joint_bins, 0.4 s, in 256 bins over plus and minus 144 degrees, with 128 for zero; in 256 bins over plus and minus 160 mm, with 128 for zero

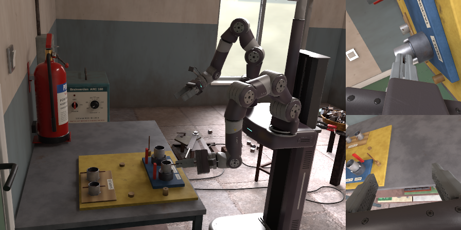R joints 32 -7 29 141 -56 -47 -152, 402 -242 232, 83 20 -52, 13 -98 -17, 94. L joints 18 42 46 99 -31 -87 -128, 530 221 85, 96 -23 -16, 0 57 -82, 4. Torso joints 622. Base. Camera 920 1513 760, -25 -91 -33, -97 25 5

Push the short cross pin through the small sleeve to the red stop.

128 128 128 128 128 128 128 255 127 128 127 127 128 129 129 0 128 128 128 128
